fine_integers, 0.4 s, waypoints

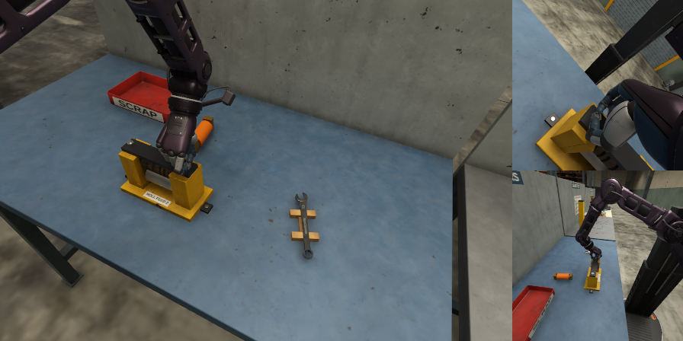R 9 -503 122, 1 0 -100, -30 95 -1, 3, tips 15 28 90, 15 48 91, 6 37 53, -8 34 48, -18 34 44. Base. Camera -326 -208 573, 34 -60 -72, -84 -54 5
911,-50346,12151,-4722,30989,-93,279,1495,2760,8980,1532,4848,9117,557,3749,5296,-794,3444,4841,-1779,3396,4357,0,0,0

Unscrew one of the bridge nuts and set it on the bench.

635,-50286,12151,-18117,25729,-42,0,1471,3331,8767,1627,4214,8800,557,3753,5280,-894,3544,4742,-1779,3496,4257,-9,-6,-5
